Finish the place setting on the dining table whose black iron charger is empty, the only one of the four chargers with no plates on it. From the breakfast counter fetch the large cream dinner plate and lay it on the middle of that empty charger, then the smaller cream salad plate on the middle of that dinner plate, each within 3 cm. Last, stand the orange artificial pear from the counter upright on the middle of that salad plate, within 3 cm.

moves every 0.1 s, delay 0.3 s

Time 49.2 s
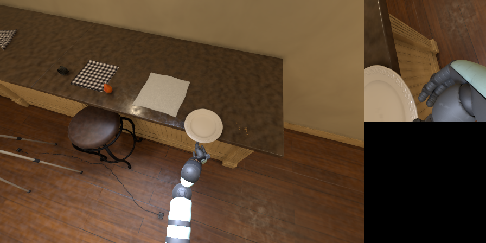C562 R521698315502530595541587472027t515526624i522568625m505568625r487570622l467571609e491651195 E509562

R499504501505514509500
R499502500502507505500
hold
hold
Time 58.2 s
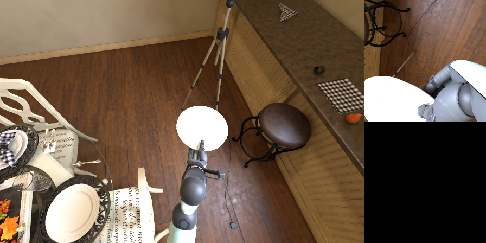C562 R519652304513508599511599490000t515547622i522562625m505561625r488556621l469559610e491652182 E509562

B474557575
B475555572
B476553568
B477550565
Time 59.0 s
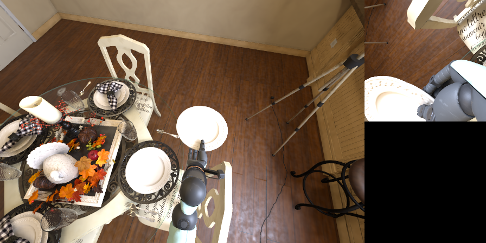C562 R519652303513509599512599490000t516547622i522562625m505561625r488556620l469559610e491652182 E509562

R500499500 B486533543
B488529538
R500499500502500500500 B490525532
B492521526
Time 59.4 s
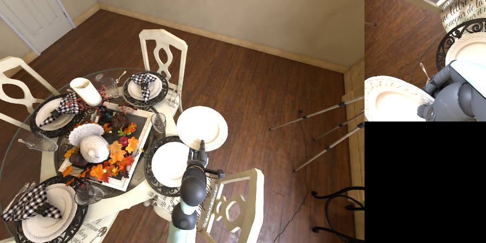C562 R519652303513509599511599489000t516547622i522562625m505561625r488556620l469559610e493652183 E509562

B493517521
B495512515
B497507509
hold
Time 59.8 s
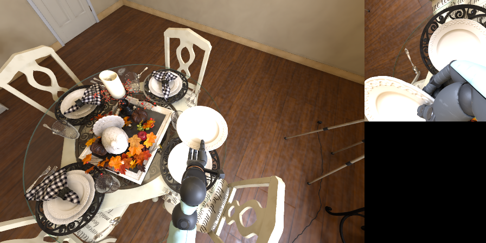C562 R519652303513509599511599490000t516546622i522562625m505561624r488556620l469559610e492652182 E509562

hold
hold
hold
hold
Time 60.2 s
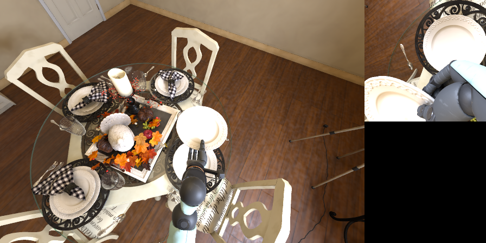C562 R519652303513509599511599490000t516547622i522562625m505561624r488556620l469559610e490652182 E509562

R501506498500499498500
R502515494499497496500
R503527489498494494500
R504537486497492493500
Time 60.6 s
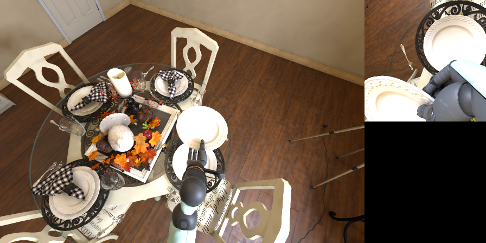C562 R519653303512509599513599490000t516547622i522562625m505561624r488556620l469559610e490652182 E509562

R504544483497492494500
R504545483497492495500
R504546482497492497500
R505546483498492499500
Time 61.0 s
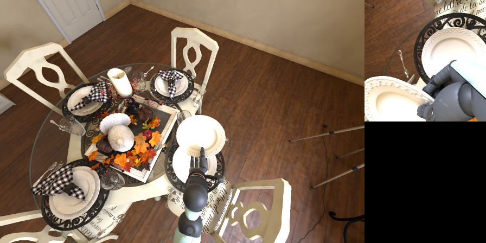C562 R520666298504513599522597487000t516546622i522562625m505561624r488556620l469559610e489651175 E509562

R505546485499493502500
R504546489500494505500
R503546494501493507500
R502545497501493509500
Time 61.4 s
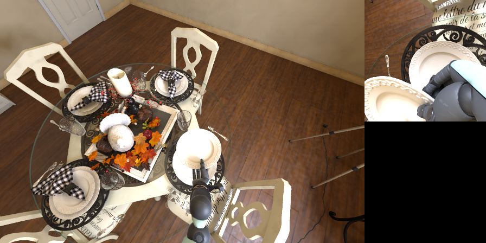C562 R522688291492517598527595485000t516546622i522562625m505561624r488556620l469559610e484650170 E509562

R502541499501494510500
R501537500499496509500
R501529500496498506500
R500522500493499502500
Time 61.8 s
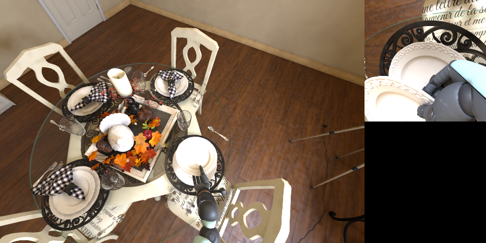C562 R522710288479515597515598488000t516546622i522562625m505561624r488556620l469559610e486651178 E509562

R500517501490499499500
R500514501489499497500
R500512501488500496500
R500511501487500497500
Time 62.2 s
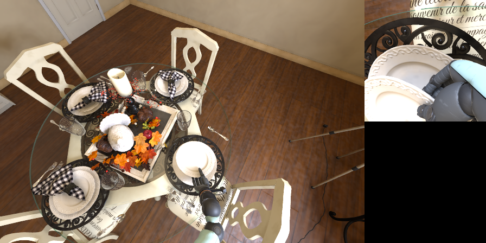C562 R523722288476524594511597478000t516546622i522562625m505561624r488556621l469559610e491652183 E509562

R500509502488500497500
R500508502488501497500
R499507500491501499500
R500503501494501500500
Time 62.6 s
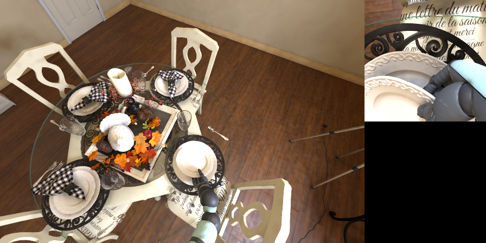C562 R523728288478543587517590460000t516547622i522562625m505561624r488556621l469559610e493652187 E509562

R500502500t506532479
hold
R501499500500500500500
hold
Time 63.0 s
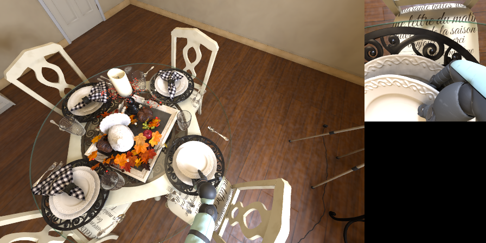C562 R522730288479552583518585450000t515548622i522562625m505561625r488557621l469559610e495651189 E509562

Rt506530482i498480492
R500500500t506526484i499482492m500488494
R500501500499500500500t504519490i499487495m500491496r500497499
R500500501498500500500t501507497i500495499m500497499r500499500
R500499501498500500500t499500500i500501500m500501500r500501500
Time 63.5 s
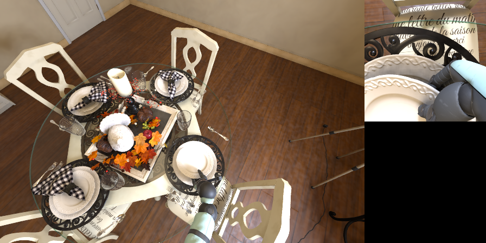C562 R523730288479553583518585450000t515548622i522562625m505561625r488557621l469559610e495651190 E509562

R501499501498500499500t500499500i500501500l500501500
R500499500498500499500t500501500i500499500
R500499500498500500500t500501499i500499499
R500499499497500499500t500499499i500500499m500500499r500501500l500502500
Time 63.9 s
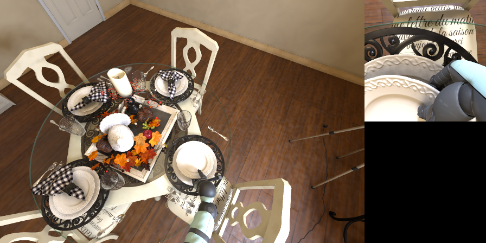C562 R523731288480555581518583448002t515546622i522564625m505563626r488559622l469559610e495651191 E509562

R501499496493500498500t500493500i500505499m500504499r500505500l499506500
R502500493490500497500t500484501i501508500m500507499r499507499l499507500
R504499492488500496500t500485502i501508500m500506499r499507499l499506500
R503499490485500496500t500490502i500505501m500504500r500504499
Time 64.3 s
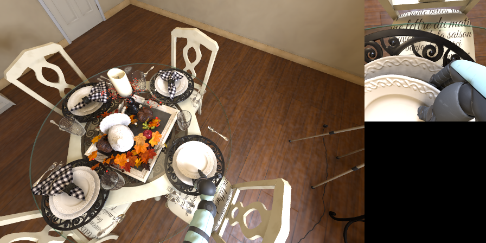C562 R523731288480559578520581444005t515545622i522565625m505565625r488560622l469561610e495651192 E509562

R502500489486500497500t500495502i500500501m500500501r500502500
R502501489488501498500t500498501i500497501m500498501r500499500
R503501487490501498500t500499500i500496500
R503499488492500498500t500497500i500499500m500501500r500499500l500502500
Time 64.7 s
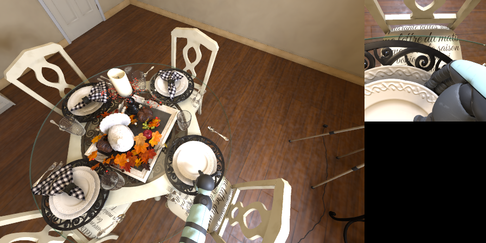C562 R524731284484572567524569431028t515530624i523574625m505571624r487569621l467569610e495651194 E509562

R502497487495501500500
R502494490499502502500t500497500i500502500m500502500r500502501
R502492492500503503500t500494500i500505500m500505500r500505500l499504500
R502490495500503503500t500498500i500502500m500501500r500502500l500502500
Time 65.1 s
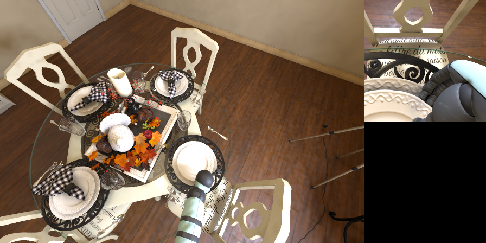C562 R526731277486582555525557421030t515527625i523571626m505571626r487569621l467569610e495650197 E509562

R501488497500502503500t500496500i500504500m500504500r500504500l499504500
R501487496500502502500i500502500m500502500r500502500l500502500
R501487497500501501500t500495500i500505500m500505500r500505500l499505500
R501487499499499500500t500498500i500501500m500501500r500501500l500502500
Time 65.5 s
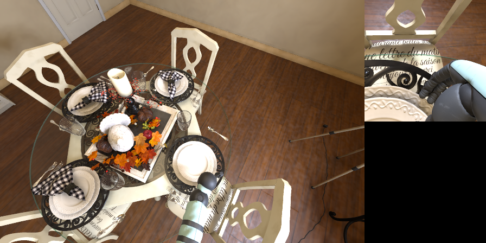C562 R526727274485582555519557420037t515522625i523574626m505575626r487572621l467572610e495651193 E509562

R502486503501495499500t500496500i500504500m500504500r500504500l499504500e506499503
R503484507503490498500t500493500i501506500m500506500r499506500l499506500e507499503
R504480510506483496500t500497500i500503500m500503500r500503500l499503500e507499504
R505479518509477496500t500496500i500504500m500504500r500504500l499503500e507499507
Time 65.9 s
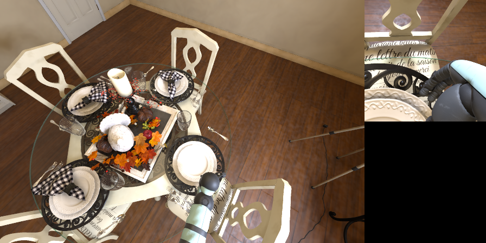C562 R527721273484582555519557420045t515518625i523578626m505578626r487576622l466576610e495651193 E509562

R505479522509474496500t500494500i501506500m500506500r499506500l499505500e505499506
R504483518507480496500t500491500i501509500m500509500r499509500l499506500e499500500
R502489511505487497500t500490500i501509500m500510500r499510500l499506499e495501495
R501492507504490498500m500506500l499505498e493501494
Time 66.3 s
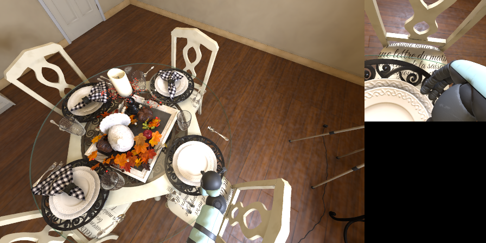C562 R528712279473578557543563435056t515513625i524584626m505584626r486581622l465582610e498651195 E509562

R501491508503491497500i500501500m500501500l499504499e495500496
R501491507503491497500
R502490507503491497500
R503490507503491497500
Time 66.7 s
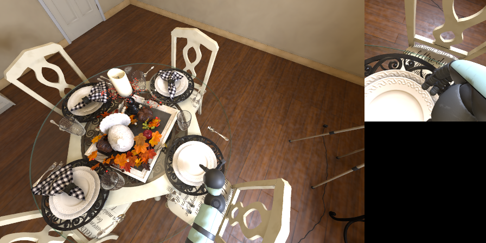C562 R529707284465575556557565449076t515503625i525593626m505594626r485592622l463588609e496651193 E509562

R502487512504486495500
R504478522507475490500
R505469530509467486500
R504468530508466484500
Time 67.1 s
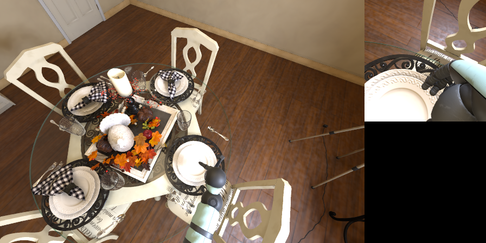C562 R529702288460574553568563463076t515502625i525593626m505593626r485593622l463592608e497651194 E509562

R503470528507468484500
R503470529507469482500
R504469529506468480500
R502469529505468479500
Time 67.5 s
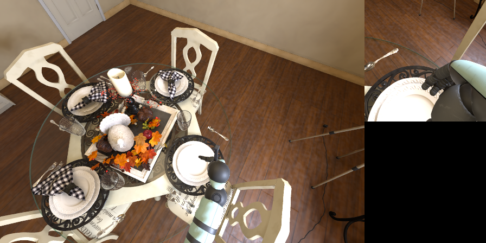C562 R531691298453577542586551502076t515502625i525593626m505593626r485593622l463592608e499650199 E509562

R503467530506468477500
R501467530505468475500
R501466530504469473500
R501467530504471473500
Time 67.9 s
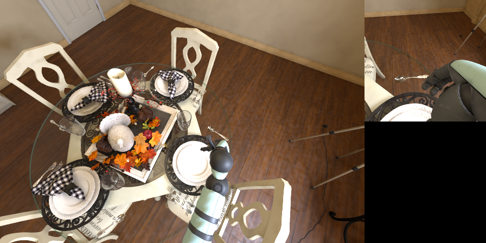C562 R532678311460588528584523549076t515502625i525593626m505593626r485593622l463592608e501648207 E509562

R501469528503473473500
R500476522502479477500
R500484515502486484500
R500492507501492492500
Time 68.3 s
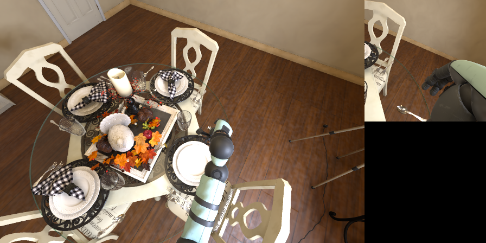C562 R534663324487597521554490584076t515502625i525593626m505593626r485593622l463592608e504645216 E509562

hold
hold
hold
hold
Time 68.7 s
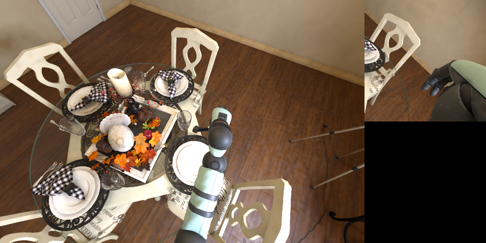C562 R535655332507597522527477593076t515502625i525593626m505593626r485593622l463592608e504642221 E509562

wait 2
B501497498
B504493494
B506489490
B508485487
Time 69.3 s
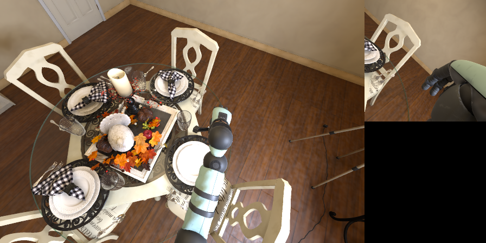C562 R535655331507597522528477593076t515502625i525593626m505593626r485593622l463592608e504642221 E509562

B510481484
B513477481
B514473478
B516469474
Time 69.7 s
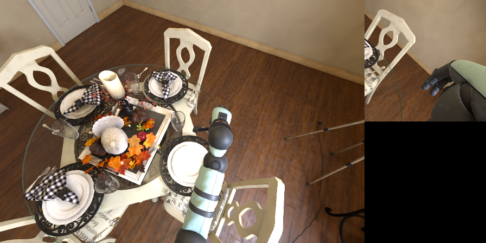C562 R535655331507597522528477593076t515502625i525593626m505593626r485593622l463592608e503643220 E509562

B518465471
B520462468
B521458466
B522455463
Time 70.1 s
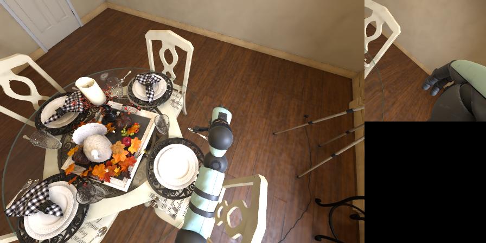C562 R535655331506597522528477593076t515502625i525593626m505593626r485593622l463592608e502643220 E509562

B524452460
B525450458
B526447456
B528445454
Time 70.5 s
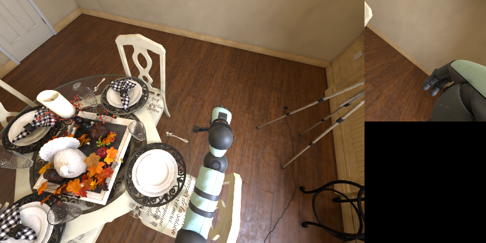C562 R535655331506597522528477593076t515502625i525593626m505593626r485593622l463592608e501643220 E509562

B529443452
B529440451
B530438449
B531437448
